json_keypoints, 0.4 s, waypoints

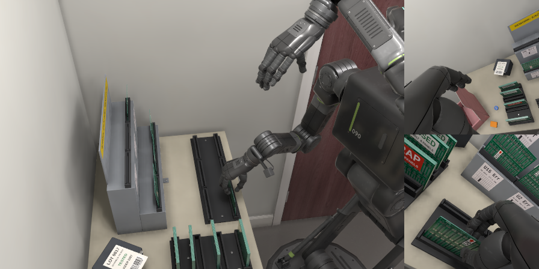R 382 -216 889, 2 -1 -100, 96 -29 2, 15, tips 15 32 124, 24 63 125, 6 61 125, -10 40 66, -21 39 59. L 362 -71 1452, 0 0 -100, -100 0 0, 96, tips 15 12 123, 21 -106 124, 4 -106 125, -13 -107 122, -28 -104 102. Base. Camera 862 552 1960, -32 -67 -67, -91 42 0
{"right": {"points": [379.3, -215.1, 1008.7, 364.8, -210.6, 888.4, 398.5, -221.0, 889.1], "thumb": [14.9, 31.9, 124.1], "index": [23.5, 63.5, 124.9], "middle": [6.4, 61.0, 125.1], "ring": [-9.7, 40.3, 65.8], "little": [-21.1, 39.4, 59.5]}, "left": {"points": [362.2, -71.6, 1572.2, 304.1, -71.5, 1452.2, 420.1, -71.4, 1452.2], "thumb": [15.0, 12.0, 123.1], "index": [21.1, -105.6, 124.2], "middle": [4.0, -106.2, 125.3], "ring": [-12.5, -106.9, 121.5], "little": [-28.1, -104.4, 102.2]}, "base": [0.0, 0.0, 0.000]}

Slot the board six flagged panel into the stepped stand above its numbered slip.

{"right": {"points": [378.6, -215.1, 1004.5, 369.1, -212.1, 884.3, 393.0, -219.5, 884.8], "thumb": [15.1, 35.8, 123.8], "index": [23.5, 59.1, 124.9], "middle": [6.4, 57.9, 124.9], "ring": [-10.6, 40.2, 65.8], "little": [-21.3, 39.7, 59.5]}, "left": {"points": [362.4, -71.8, 1572.1, 304.2, -71.5, 1452.2, 420.2, -71.4, 1452.1]}, "base": [0.1, 0.0, 0.000]}
